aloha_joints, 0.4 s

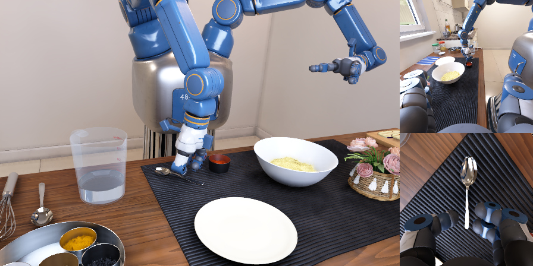R joints 1 69 -2 79 141 -43 77, 532 -168 45, -7 -12 -99, -69 72 -4, 22, tips 0 -23 108, 15 21 109, -15 21 109. L joints 52 52 3 75 43 97 -55, 425 369 257, 19 -97 -15, -98 -19 -2, 115, tips 0 72 116, 15 -71 117, -15 -71 117. Torso joints 240. Camera 1176 -426 411, -85 38 -36, 39 92 6
[0.903, 0.902, 0.048, 1.312, 0.755, 1.697, -0.954, 1.00, 0.000, 0.072, 0.116, 0.015, -0.071, 0.117, -0.015, -0.071, 0.117, 0.023, 1.204, -0.028, 1.376, 2.457, -0.751, 1.343, 0.19, 0.000, -0.023, 0.108, 0.015, 0.021, 0.109, -0.015, 0.021, 0.109, 0.240]

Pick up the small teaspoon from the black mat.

[0.903, 0.902, 0.048, 1.312, 0.755, 1.697, -0.954, 1.00, 0.000, 0.072, 0.116, 0.015, -0.071, 0.117, -0.015, -0.071, 0.117, 0.050, 1.251, -0.027, 1.362, 2.435, -0.682, 1.335, 0.19, 0.000, -0.023, 0.108, 0.015, 0.021, 0.109, -0.015, 0.021, 0.109, 0.240]
